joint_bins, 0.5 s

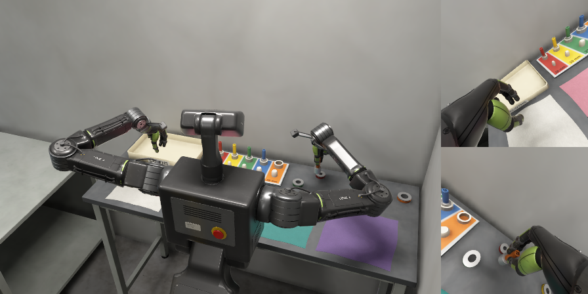R joints 69 52 -57 109 -125 84 -133, 531 -234 123, 0 0 -100, 100 3 0, 5, tips 15 35 124, 24 52 126, 6 57 125, -10 43 56, -22 41 51. L joints 47 104 -40 127 83 -58 33, 378 396 161, 0 0 -100, -100 1 0, 29, tips 15 -25 125, 24 -68 125, 6 -69 126, -10 -40 66, -21 -39 60. Torso joints 386. Base. Camera -885 -416 1172, 76 32 -57, 36 -93 -5

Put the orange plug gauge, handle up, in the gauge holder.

143 71 111 95 111 134 137 0 128 128 128 128 128 128 128 128 128 128 128 128 128 128 128 128 128 128 128 128 128 128 77 128 128 128 128 128 128 128 128 128 128 128 128 128 128 128 128 128 128 128
